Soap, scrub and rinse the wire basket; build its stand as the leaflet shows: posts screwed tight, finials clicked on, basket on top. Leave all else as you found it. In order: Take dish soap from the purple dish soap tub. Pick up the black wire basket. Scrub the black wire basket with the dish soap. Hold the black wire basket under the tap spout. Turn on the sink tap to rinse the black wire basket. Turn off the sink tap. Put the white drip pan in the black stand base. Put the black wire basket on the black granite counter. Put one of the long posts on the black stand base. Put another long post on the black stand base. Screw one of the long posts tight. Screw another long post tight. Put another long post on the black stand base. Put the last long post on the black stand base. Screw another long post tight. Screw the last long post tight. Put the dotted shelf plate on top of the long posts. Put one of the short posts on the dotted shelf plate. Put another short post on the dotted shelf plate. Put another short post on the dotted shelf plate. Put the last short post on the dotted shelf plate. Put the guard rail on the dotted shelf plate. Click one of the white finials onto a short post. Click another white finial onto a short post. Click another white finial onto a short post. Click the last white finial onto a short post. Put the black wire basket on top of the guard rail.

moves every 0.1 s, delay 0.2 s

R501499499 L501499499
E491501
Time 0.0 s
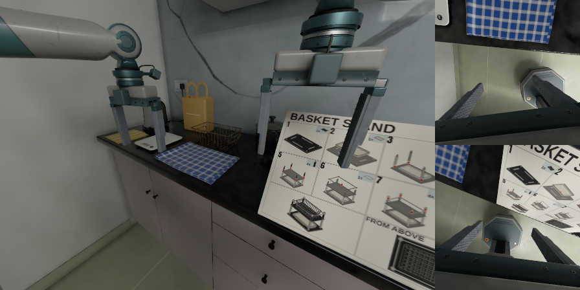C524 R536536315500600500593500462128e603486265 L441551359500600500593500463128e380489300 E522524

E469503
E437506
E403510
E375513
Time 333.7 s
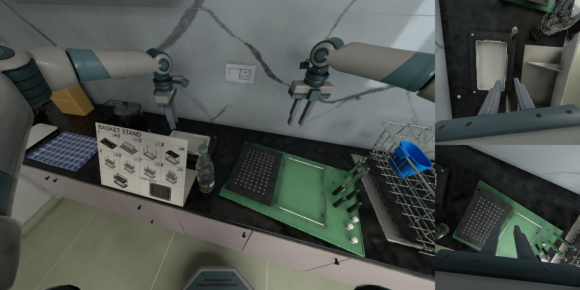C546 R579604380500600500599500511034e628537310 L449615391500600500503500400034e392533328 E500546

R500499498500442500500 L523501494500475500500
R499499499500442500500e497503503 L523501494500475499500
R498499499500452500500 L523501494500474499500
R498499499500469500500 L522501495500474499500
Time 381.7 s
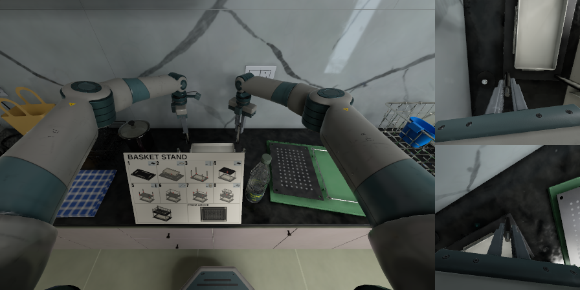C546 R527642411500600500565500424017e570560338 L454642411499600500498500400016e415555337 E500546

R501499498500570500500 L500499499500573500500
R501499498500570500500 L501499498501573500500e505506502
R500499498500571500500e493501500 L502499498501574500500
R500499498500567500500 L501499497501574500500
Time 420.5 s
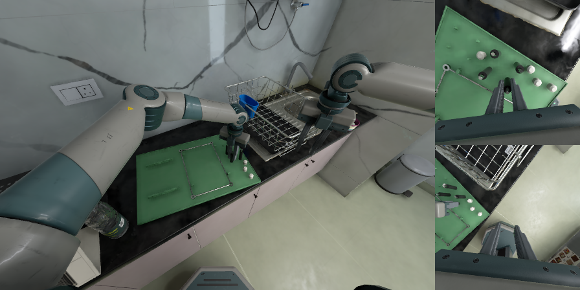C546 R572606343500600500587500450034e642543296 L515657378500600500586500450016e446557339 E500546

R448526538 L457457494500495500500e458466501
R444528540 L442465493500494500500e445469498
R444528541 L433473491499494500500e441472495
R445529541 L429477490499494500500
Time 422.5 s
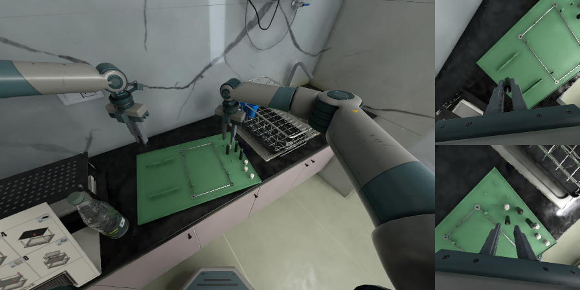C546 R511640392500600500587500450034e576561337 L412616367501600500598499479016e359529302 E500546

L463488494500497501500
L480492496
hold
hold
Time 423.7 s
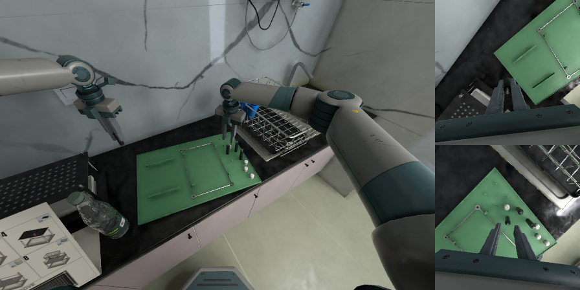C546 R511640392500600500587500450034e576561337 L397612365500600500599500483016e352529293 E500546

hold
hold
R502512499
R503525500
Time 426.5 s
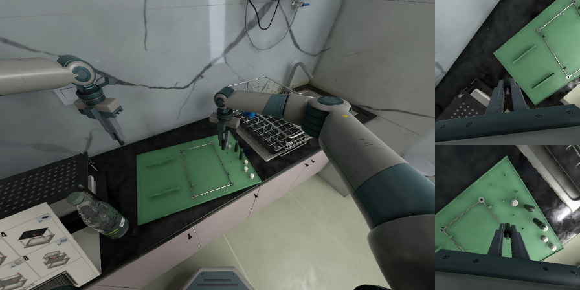C546 R501643387500600500594500465016e571564338 L397612365500600500599500483016e352529293 E500546

R455454475500478500500
R455455475499478500500
R455454475499479500500
R455455475500479500500
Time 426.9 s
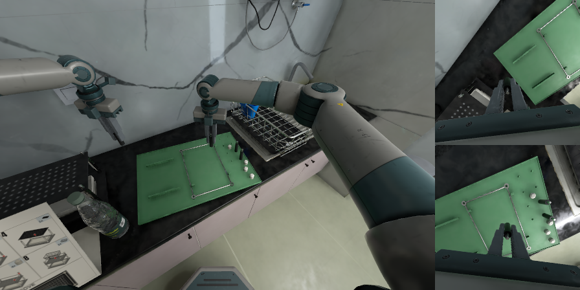C546 R486628380500600501599500490016e562555339 L397612365500600500599500483016e352529293 E500546

R459458477500481500500
R466466481500483500500e470480497
R477476486500488500500
R488486492
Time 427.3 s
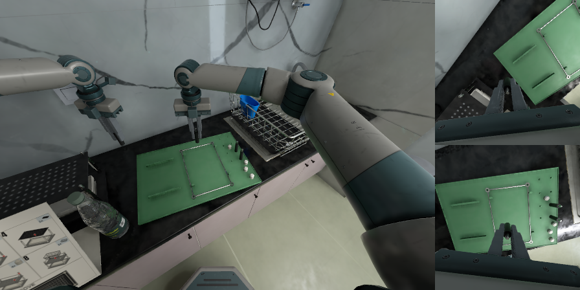C546 R472615372500600500599500512016e551547339 L398612365500600500599500483016e352529293 E500546

hold
hold
hold
L501499499
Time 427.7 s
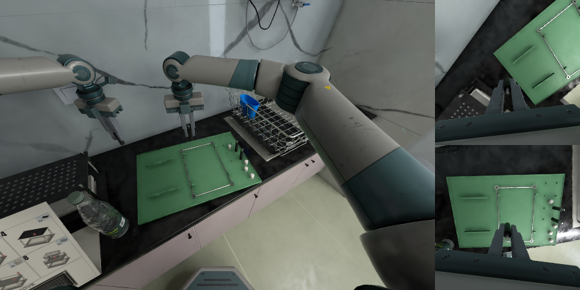C546 R469611371500600500598500518016e548544339 L398611365500600500599500483016e352529293 E500546

B500501501
B497506511
B491516528
B485525545
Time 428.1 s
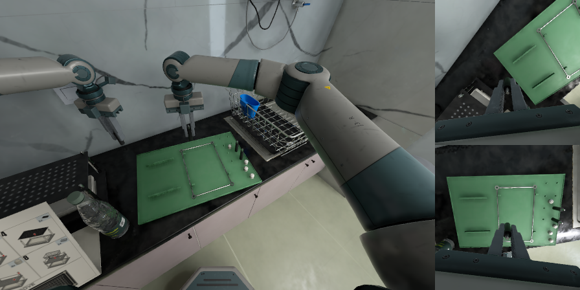C546 R468611371500600500598500518016e547544338 L397611365499600500599501483016e351529293 E500546

B481531555
B480532557
L499499498500500499500 B483528550
L505498500 B489519534
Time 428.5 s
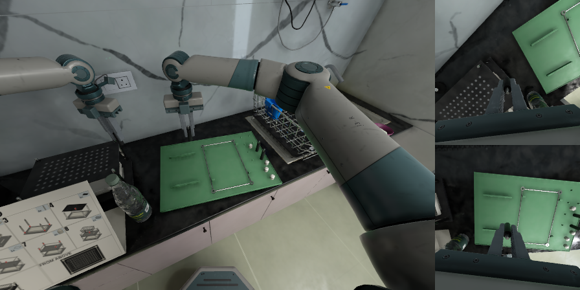C546 R469611370501600500598499518016e549544338 L397612364500600501599500483016e353529293 E500546

B495509517
B497508515
B495517529
B492528546
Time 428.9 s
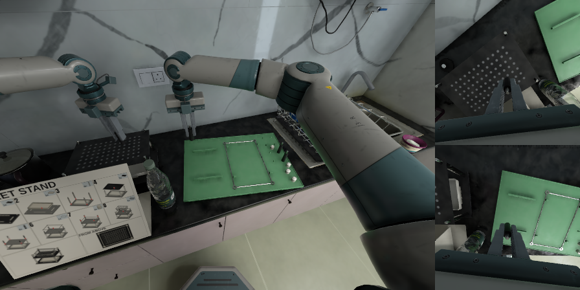C546 R470611372500600500598500518016e549545339 L399611365500600500599500483016e353529295 E500546

B489535556
B488537557
B490532548
B493520532
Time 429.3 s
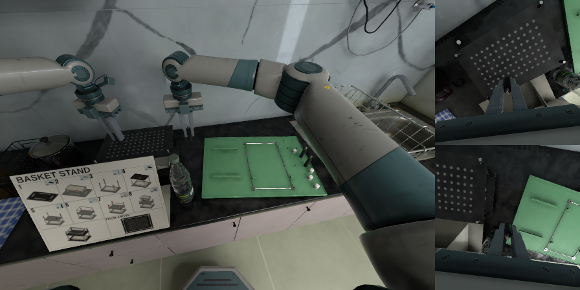C546 R468611370501600500598499518016e549544338 L397612364501600500599499483016e353529292 E500546

hold
R513500503
hold
hold
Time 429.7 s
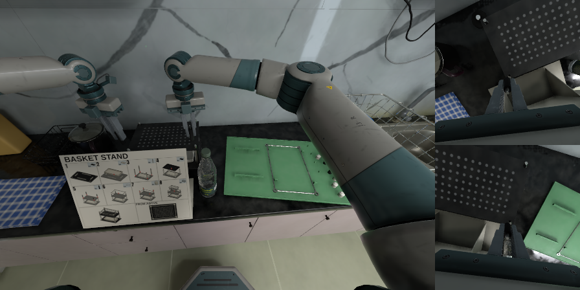C546 R471611371500600501598500518016e551545339 L399611365500600500599500483016e354529295 E500546

hold
hold
hold
hold
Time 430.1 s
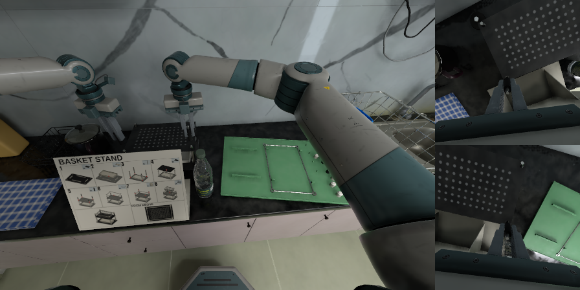C546 R469611371501600500598499518016e548544339 L397612365501600500599499483016e353529293 E500546

hold
hold
hold
hold
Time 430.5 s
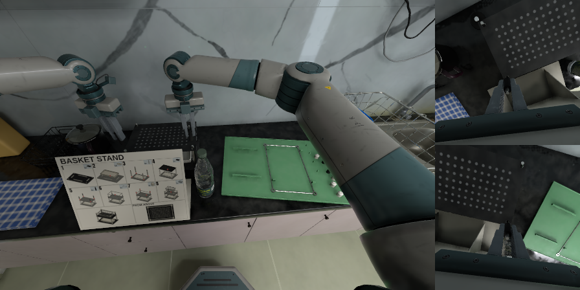C546 R469611371500600500598500518016e548545339 L398611365500600500599500483016e352529293 E500546

hold
R502506496 L500506495
R503514495 L500513493
R502519495 L499518492
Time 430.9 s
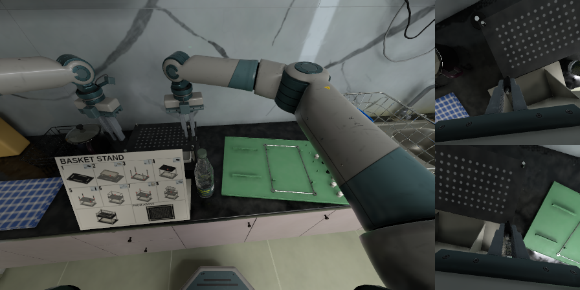C546 R469612371500600500598500518016e548545339 L398612365501600500599500483016e353529293 E500546

R501517496 L498516494
R500511497 L499511496
hold
hold
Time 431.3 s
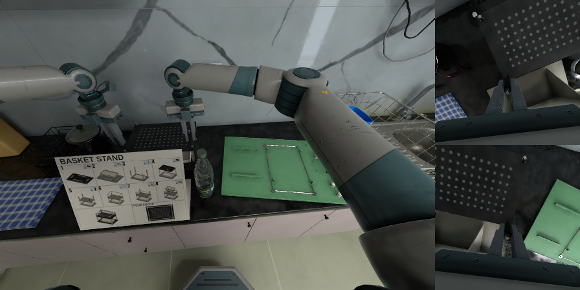C546 R469617370500600500598500518016e549548339 L397618363500600500599500483016e351532292 E500546

hold
hold
hold
hold
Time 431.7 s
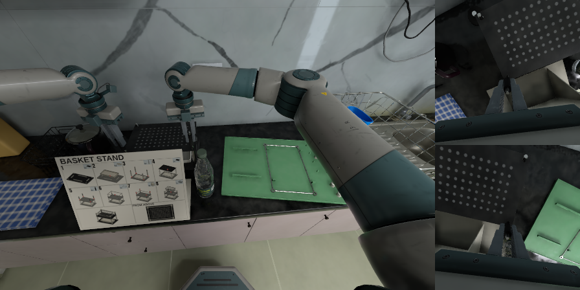C546 R469618370500600500598500518016e549549339 L397618363500600500599500483016e351532293 E500546

hold
R502499499
hold
hold
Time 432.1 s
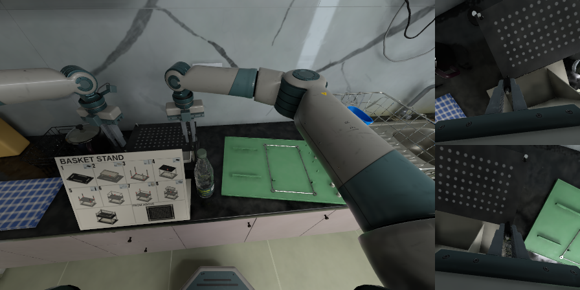C546 R469618370500600500598500518016e549549339 L397618363500600500599500483016e351532293 E500546

L501499499
R502501499 L502501499
R502506499 L502506499
R502511499 L502511499
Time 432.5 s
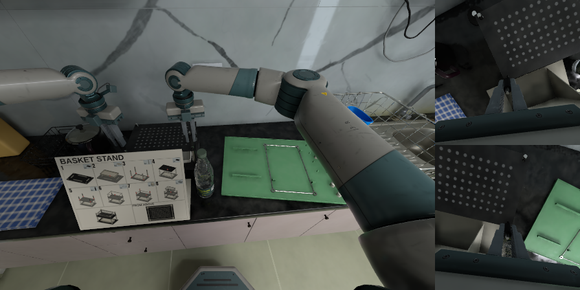C546 R469618370500600500598500518016e549549339 L397618363500600500599500483016e351532293 E500546

R501515499 L501515499
R501515499 L501515499
R501510499 L501510499
hold
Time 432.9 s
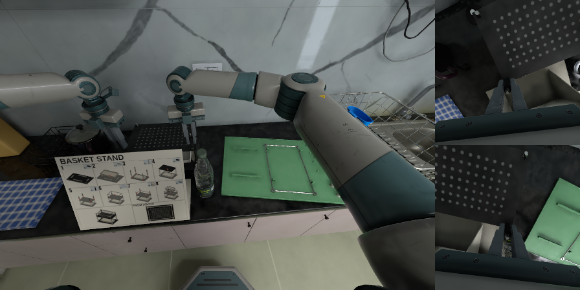C546 R469623370500600500598500518016e549552339 L397623363500600500599500483016e351534293 E500546

L501500498
hold
hold
hold
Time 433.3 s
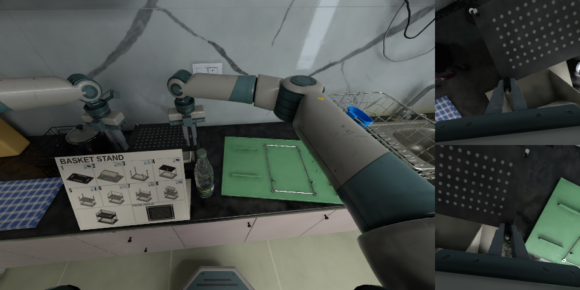C546 R469624370500600500598500518016e549552339 L397624363500600500599500483016e351535294 E500546

R501500498500500500518 L501500499500500500518
hold
L501499499
hold
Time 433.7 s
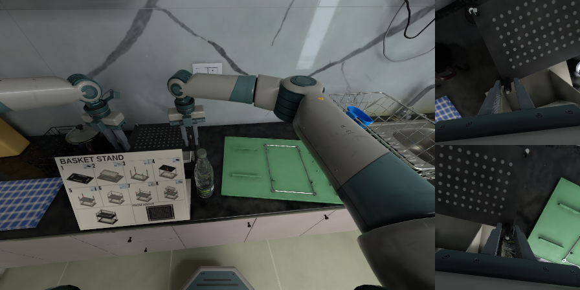C546 R469624370500600500598500518034e549553339 L397624363500600500599500483034e351535294 E500546

hold
hold
R501490499 L501490499
R501475499 L501474499e502488499
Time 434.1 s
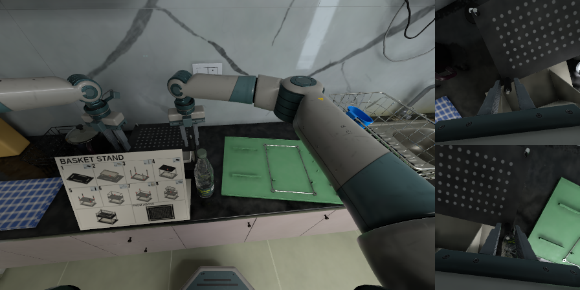C546 R469624370500600500598500518034e549553339 L397624363500600500599500483034e351535294 E500546

R501457499 L501455499e503481498
R502441498500499500500 L503439498500498500500e504476497
R514442495500497500500 L516441499500497500500e510475504
R534457490500495500500e531475499 L537457502500495500500e520477518
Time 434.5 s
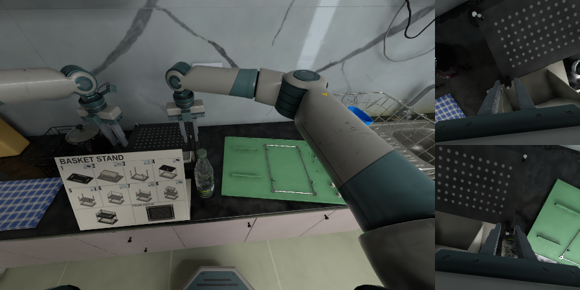C546 R469613370500600500598500518034e549546339 L397613363501600500599500483034e351530292 E500546

R553477485500494500500e553486499 L557477505499494501500e530481531
R567491483499495500500e565495497 L571491508499493501500e537484539
R572498482499495500500e569500494 L576496508499493500500e542487542
R573500481499494500500 L576498507500493500500e544487540
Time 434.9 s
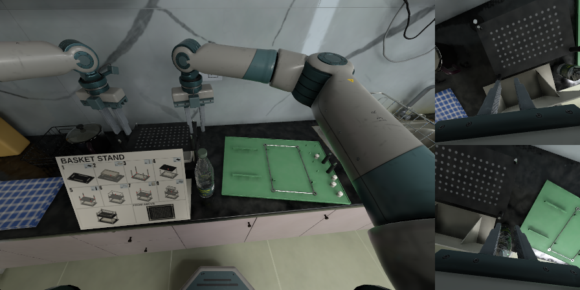C546 R483602366500600501597500524034e564539339 L412602365500600500599500490034e359523299 E500546

R571501479499494500500 L574499506500493500500e546490539
R571501479499494499500 L574499506501494499500e550491539
R571501479499494499500 L574499507500494499500e553493538
R572501480499494499500 L575498507500494499500e556494536
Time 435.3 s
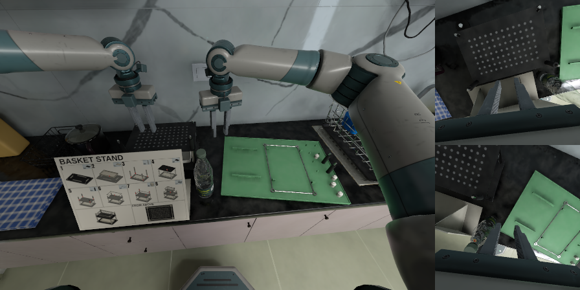C546 R505602360500600501595500530034e587540334 L435602367500600500600500498034e373518311 E500546

R573502480499494500500 L576499507500493500500e559496534
R573502480499494500500 L576499507501493500500e561497531
R572501480500494500500 L575499507501493500500e563498529
R571500480500494499500 L575498507501493499500e564500526
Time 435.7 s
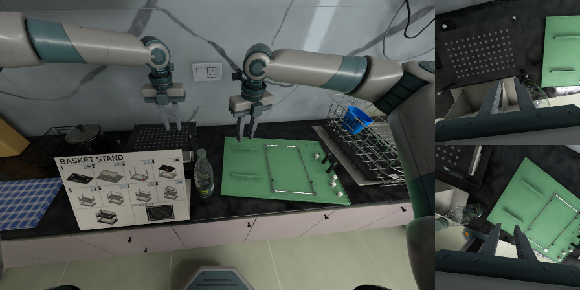C546 R529603354500600500593500537034e609541325 L460602370499600500600501505034e392516322 E500546

R570500479500494499500 L574498507500493499500e566502523
R569501480499495499500 L573499507500494499500e567504520
R569501480499495499500 L573500507500494499500e569506517
R569500480499494499500 L574501507501494499500
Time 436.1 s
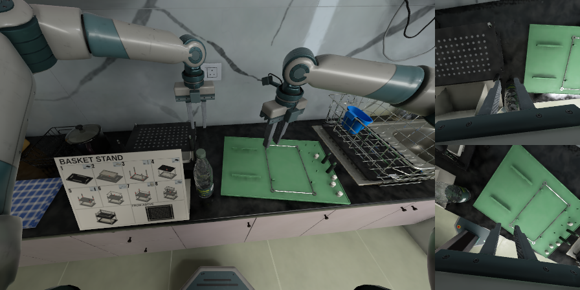C546 R552603348500600501590500543034e628543311 L484601373499600499599501513034e413515330 E500546

R564500481500494500500 L571508507501493499500
R553500484500495500500 L567519506501492499500
R536500489 L554535505501492500500e558529509
R518499494 L538552504501492500500e544535508
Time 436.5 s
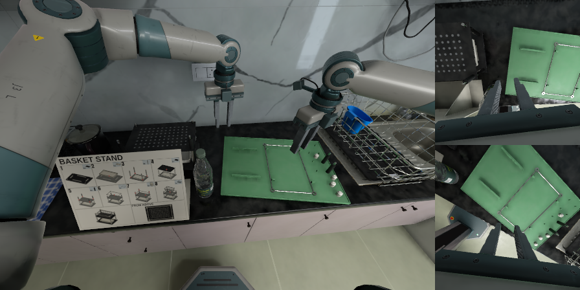C546 R573604342499600501587500548034e643546294 L508604376500600499598500521034e435519334 E500546

R506499497 L521564503501492500500e530540508
L508571502501493499500e517543508
L501567500501494499500e511541507
L500556499501496499500e507536505
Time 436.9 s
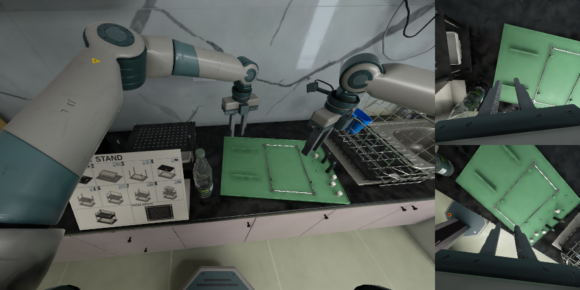C546 R578604341500600500587500549034e646546290 L518623377499600500596501530034e447530337 E500546

L500539498501497499500e507527504
L499521498
L498508499
L498502499
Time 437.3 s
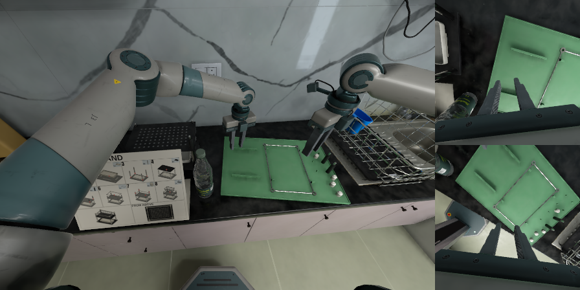C546 R578604340500600500587500549034e646546290 L519638377500600500594500533034e448540338 E500546

L498500499500500500500
L499499499
hold
hold
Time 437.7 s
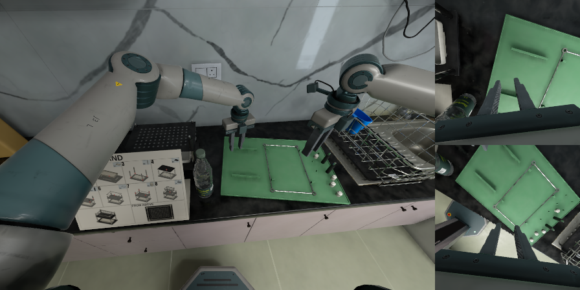C546 R578604340500600500587500549034e646546290 L518639377500600500594500534034e448540338 E500546

hold
hold
R498498499 L498499499
R497498499 L497499499
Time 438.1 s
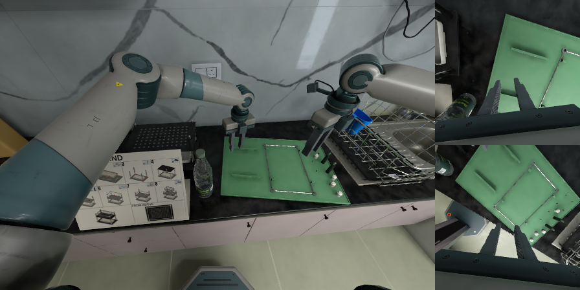C546 R578604340500600500587500549034e646546290 L519639377500600500594500534034e448540338 E500546

hold
R497499499
hold
hold
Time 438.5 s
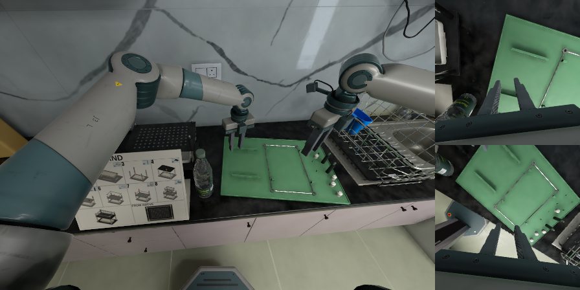C546 R578604341500600500587500549034e646546291 L518639377500600500594500533034e448540338 E500546

hold
B501497496
B503486483
B506471466
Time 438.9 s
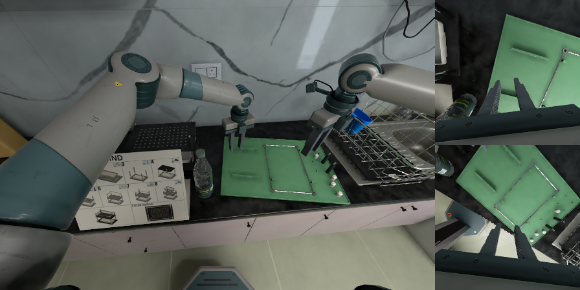C546 R578604341500600500587500549034e646546291 L519639377500600500594500534034e448540338 E500546

B509459452
R509502499500500501500 B510453445
B509454445
B507462455
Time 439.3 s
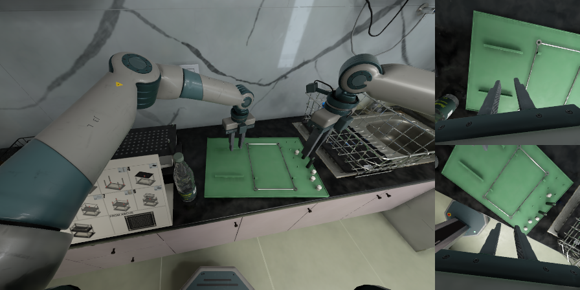C546 R578604341500600500587500549034e647546290 L519639377500600500594500533034e449540338 E500546

B505478472
B503490486
B506487482
R495498501 B512474466
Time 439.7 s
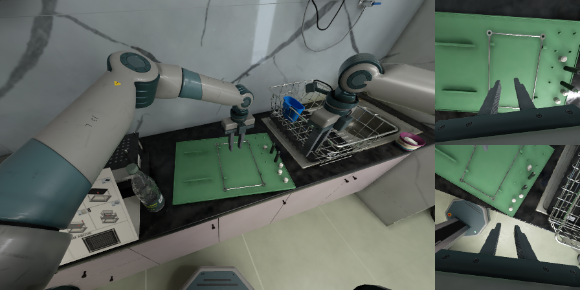C546 R576604340500600500587500550034e643546292 L516639377500600500594500534034e445539338 E500546

B518460450
B520454442
B520455445
B515466458
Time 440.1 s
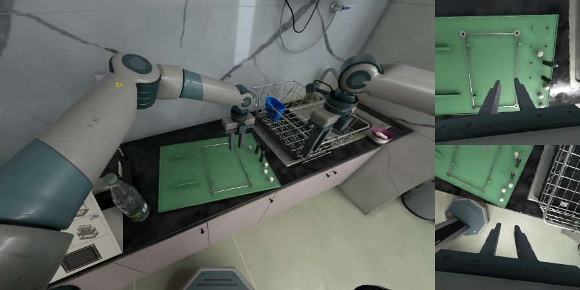C546 R579604341500600500587500549034e647546290 L520640377501600500594500533034e450541338 E500546

B508482478
hold
hold
hold
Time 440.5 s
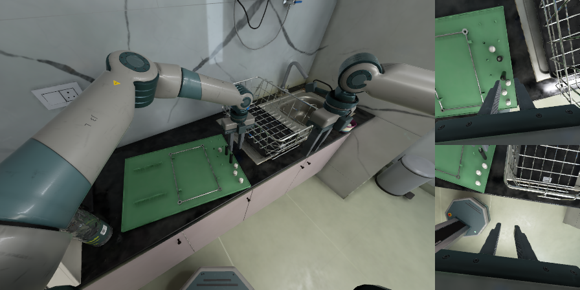C546 R575604340499600500587500550034e642546291 L516639376499600500594501534034e444539338 E500546

hold
hold
hold
hold
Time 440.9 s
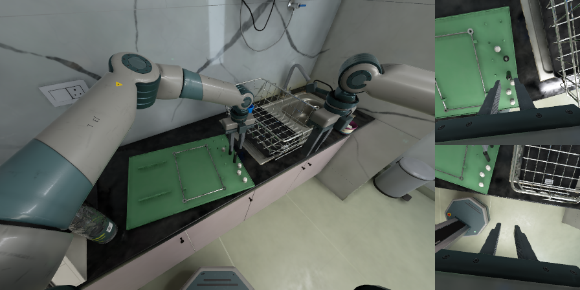C546 R578604341500600500587500549034e646546290 L519639377500600500594500533034e449540338 E500546

hold
hold
hold
hold
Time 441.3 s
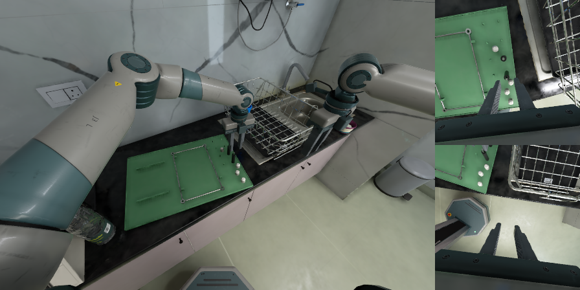C546 R577604341500600500587500549034e646546291 L518639377500600500594500534034e448540339 E500546

hold
L500512499
L499526499
L498538499
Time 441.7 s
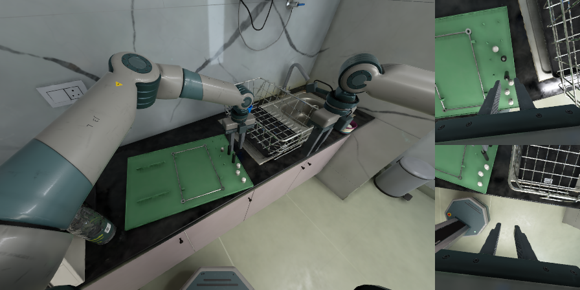C546 R577604341500600500587500549034e645546291 L518640377500600500594500533034e448540338 E500546

L499542499
L499540500e510530500
L500535499e510526499
L499522499
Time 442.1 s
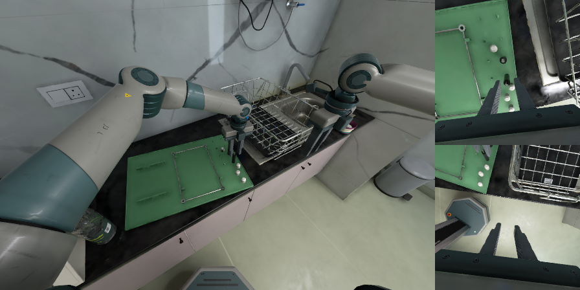C546 R577604341500600500587500549034e646546291 L518653377500600500594500534034e450550339 E500546

hold
hold
hold
hold
